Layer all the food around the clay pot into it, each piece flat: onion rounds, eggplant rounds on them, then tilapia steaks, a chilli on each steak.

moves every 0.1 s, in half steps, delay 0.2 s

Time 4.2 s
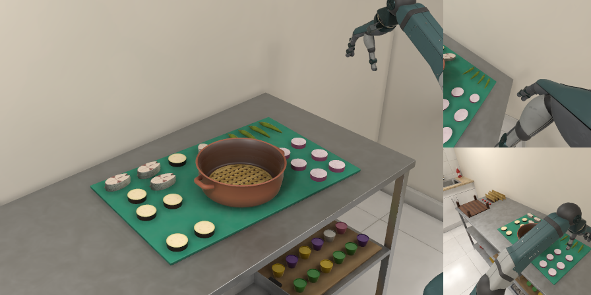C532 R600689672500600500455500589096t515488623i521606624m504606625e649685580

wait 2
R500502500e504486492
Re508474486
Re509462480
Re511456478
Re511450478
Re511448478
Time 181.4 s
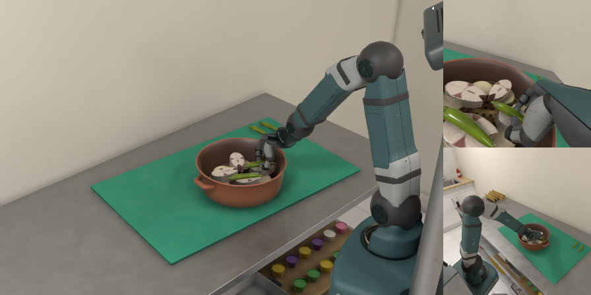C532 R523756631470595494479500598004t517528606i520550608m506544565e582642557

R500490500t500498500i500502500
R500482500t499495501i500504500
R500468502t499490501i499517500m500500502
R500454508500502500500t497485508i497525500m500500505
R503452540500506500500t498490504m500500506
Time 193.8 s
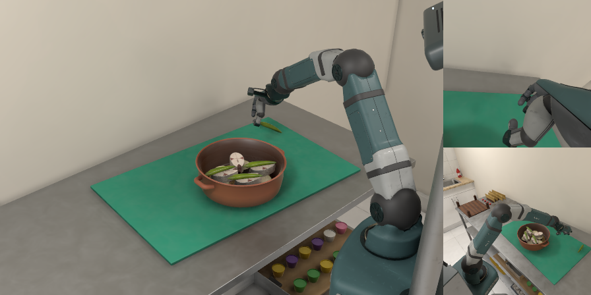C532 R523748687469595499498500600021t516522606i517572608m507544574e574658585

R549540596502516504500
R547546592502514502500
R539556579502510500500
R530560561502506500500
R519550535
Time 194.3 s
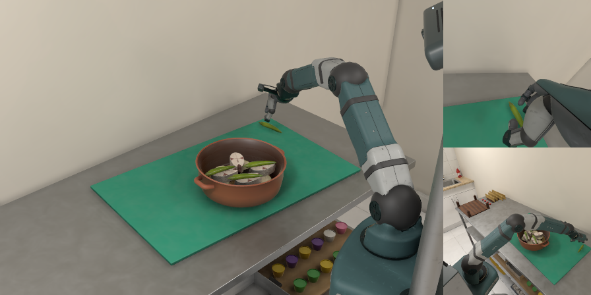C532 R533757709467594503511500599021t516522606i517572608m507544574e576673601

R508534514
R502518502
R500510500500500500500
hold
R500502500
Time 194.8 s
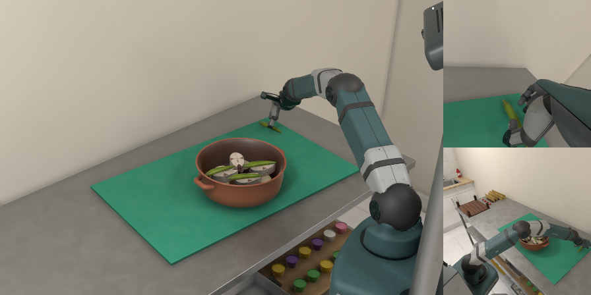C532 R537768718467594505514500599021t516522606i517572608m507544574e576684608

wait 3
R500510500
R498518500
R498522500
R498518500
R500512500
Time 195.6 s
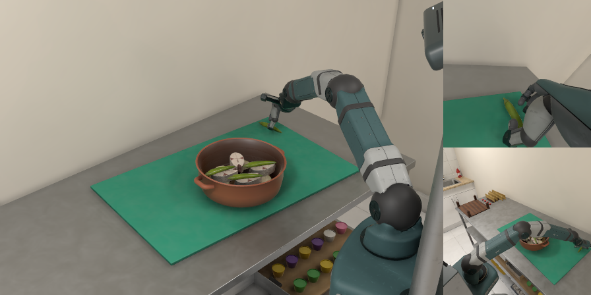C532 R537770718467594505514500599021t516522606i517572608m507544574e576685609

R500508500
R500504500
hold
hold
Rt501504500i501495500
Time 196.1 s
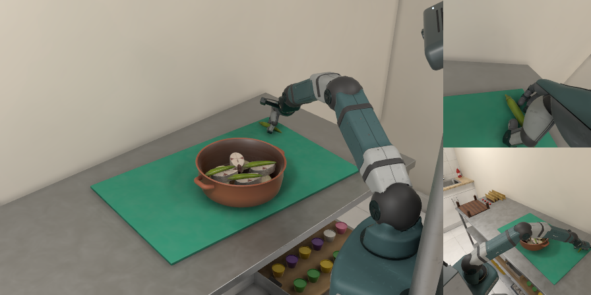C532 R537773718467594505514500599021t516522606i517572608m507544574e575687609

hold
Ri501495500
Rt500502500i500495500
Rt500502500i500495500
Rt500502500i500495500
Rt500503500i500495500
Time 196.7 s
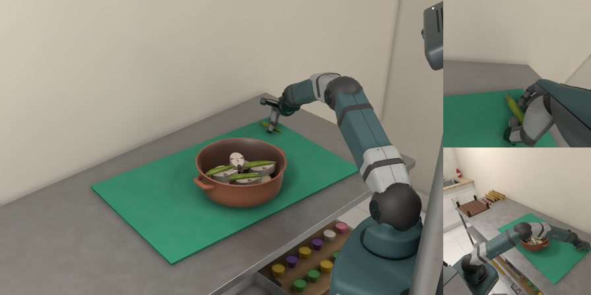C532 R537773718467594505514500599014t517526606i518566608m507544574e575687609

Rt501504500i501495500
Ri501495500
Rt500500499i500499499
Rt499502499i500498498m500500498
Rm500500497
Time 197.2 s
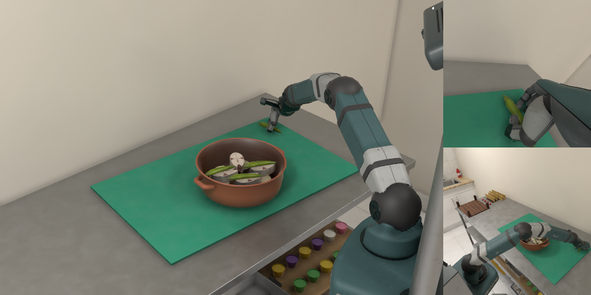C532 R537773718467594505514500599007t518530607i518559608m507544574e575687609

Rt500503499i500497499m500500497
Rm500500497
Rt501502499i501497499m500500497
Rt501502499m500500497
Ri500497499m500500497
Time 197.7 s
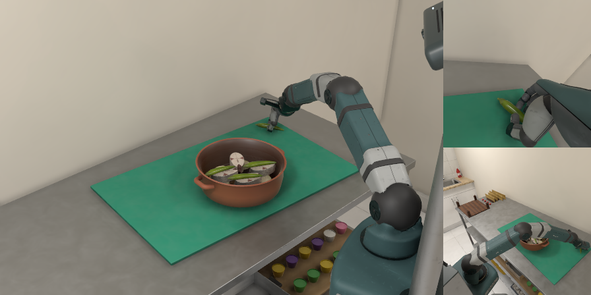C532 R537773718467594505514500599003t517532606i519557607m507544570e575687609

Rm500500497
R500496500t500502499m500500497
R500488498
R500476496
R496464488
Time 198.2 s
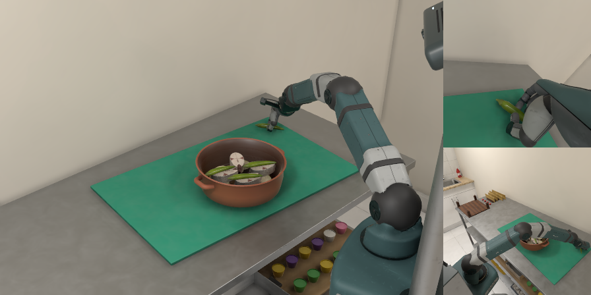C532 R537773718467594505514500599002t518533606i519556607m507544565e575687609

R485450468500496500500
R476442443500494500500
R467440423500492500500
R463444413500490500500
R459452407498488500500
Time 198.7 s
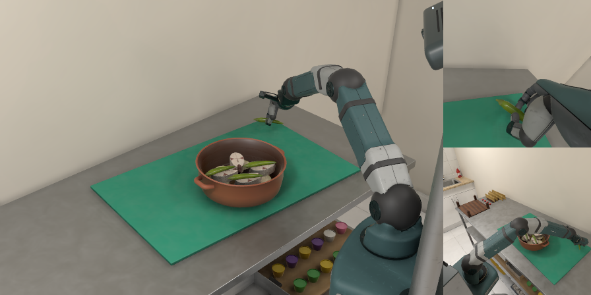C532 R534763711467594504512500599002t518534606i519557607m507544565e575677604

R459456405498488500500
R457460403498488500500
R457462401498486500500
R455468399498486500500
R455472399498484500500
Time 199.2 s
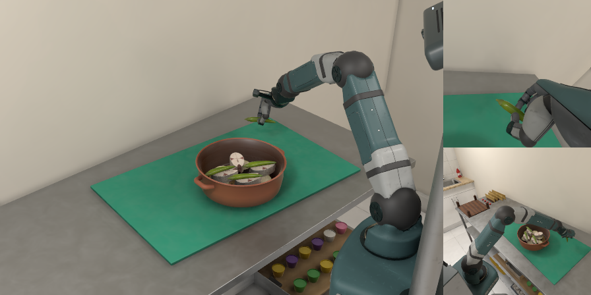C532 R525751688466594502503499600002t518534606i519557607m507544565e575660588

R455478397500484500500
R455484397498484500500
R453492398498482500500
R453500402498482500500
R459508415498484500500
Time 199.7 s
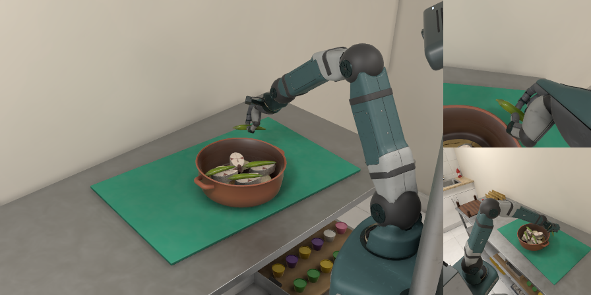C532 R515744663466594497490499599002t518534606i519557607m507544565e576649571

R470514433498488500500
R478516455498492500500
R485512470500494500500
R492506486
hold
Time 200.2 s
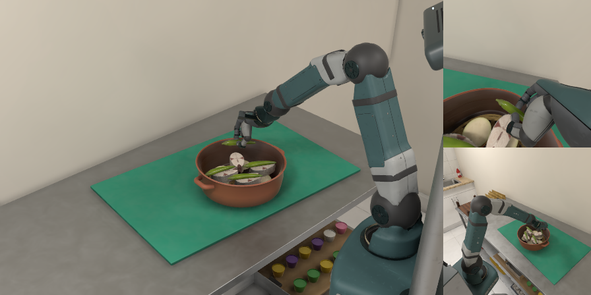C532 R507747644467594493478500598002t518534606i519557607m507544565e576645563

hold
hold
R498516498
R500534498
R500540500
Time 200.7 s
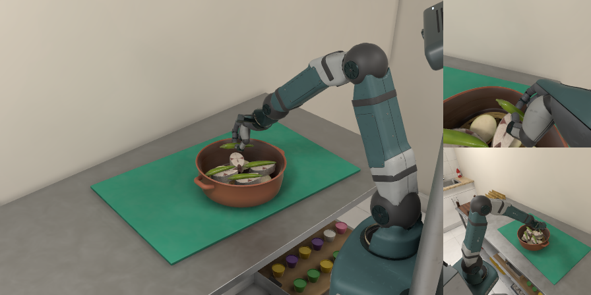C532 R506747642467594493477500597002t518534606i519557607m507544565e575645563

R500534500
R500522500
R500514500
hold
hold
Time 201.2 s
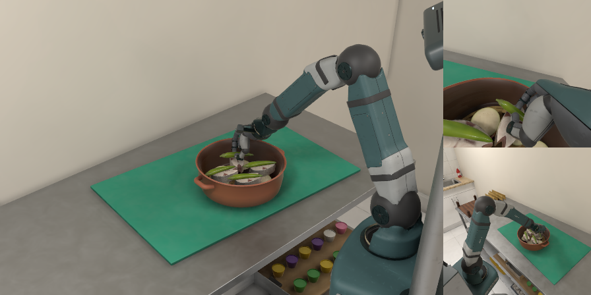C532 R505755642467594492477500597002t518534606i519557607m507544565e572648567

hold
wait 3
R500498498t500501500i501498500
R500496500t499500500i500499500
R500490500t500498500i500502500
R500484500t500495499i499504499
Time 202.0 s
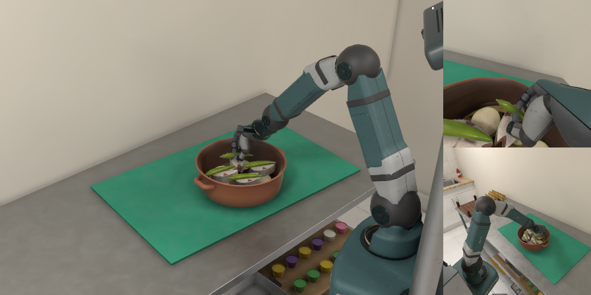C532 R505756642467594492477500597002t518534606i519557608m507544565e572648567

R500474500t499489500i498513500m500500502
R502462498t499492500m500499506
R510440494m500500506
R520418487m500500506
R531408477502496494500m499500504
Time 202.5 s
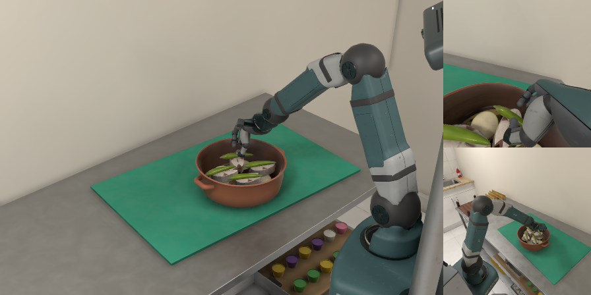C532 R506751642467594492477500597017t517524606i517568608m507543567e574646564

R539412471504488488500
R537428473507480482500
R533442475509476480500m500500501
R527452477509472478500
R527458477509472478500
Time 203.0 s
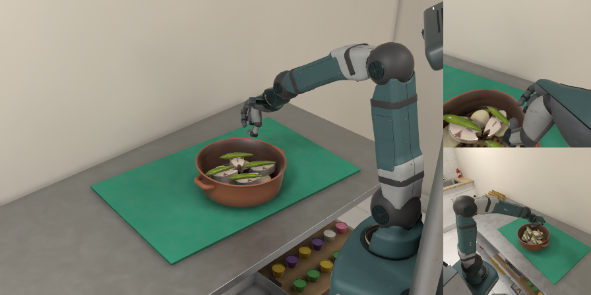C532 R514729636477597494467498595018t517524606i517570608m506543573e585640550

R527460477509472478500
R531460477507474480500
R535458473505480484500
R537462473504486488500
R531480477
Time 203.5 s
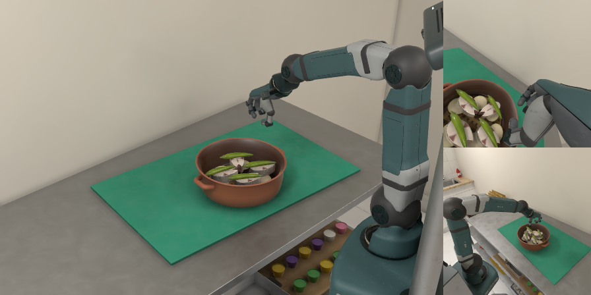C532 R523718630496600499446499584018t517524606i517570608m506543574e592638541

R522496485
R512504494
R506502498500500500500
hold
hold
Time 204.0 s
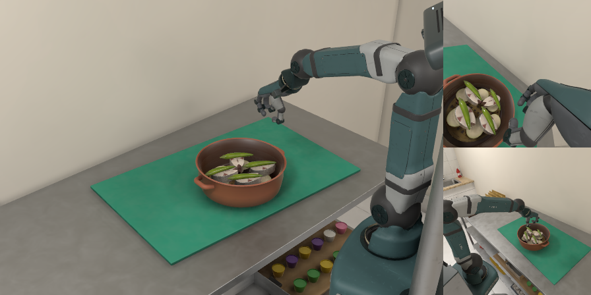C532 R529714625500600500443500582018t517524606i517570608m506543574e597638534

hold
hold
hold
hold
hold
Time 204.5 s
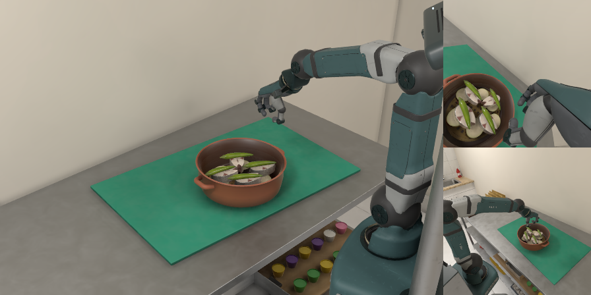C532 R529714625500600500443500582018t517524606i517570608m506543574e597638534

hold
hold
hold
hold
hold
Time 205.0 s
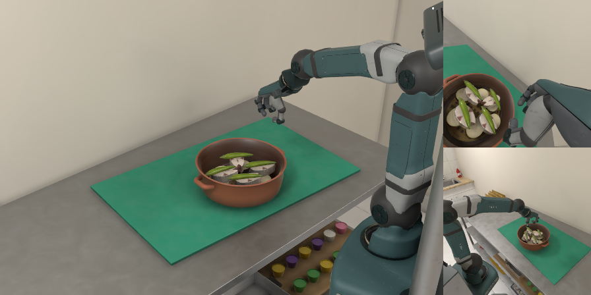C532 R529714625500600500443500582018t517524606i517570608m506543574e597638534

done
